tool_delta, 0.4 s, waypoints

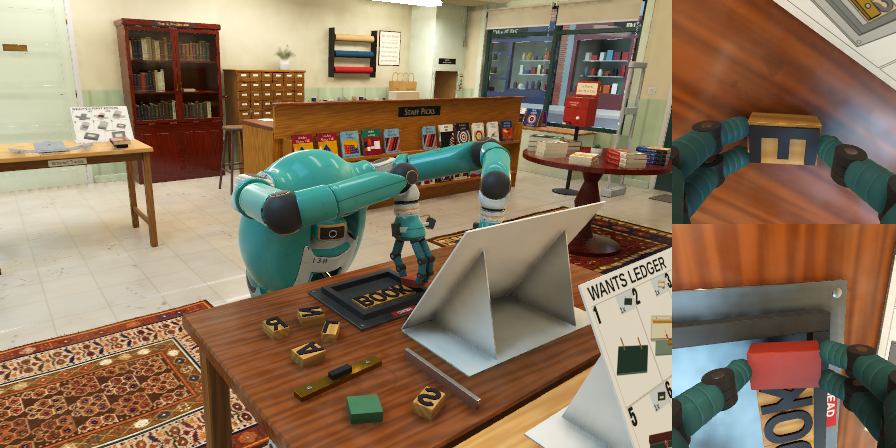R 191 474 1095, 12 98 -19, 56 -22 -80, 45, tips 0 -31 145, 12 32 147, -12 32 147. L 391 502 1171, 0 100 -1, -47 -1 -88, 45, tips 0 31 145, 12 -31 146, -12 -31 146. Base. Camera 529, 1 30 95, 100 -2 0

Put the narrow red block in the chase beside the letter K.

R500500505500500500485t500517496i500486497m500486497 L500500500500500500485t500484495i500514497m500514497
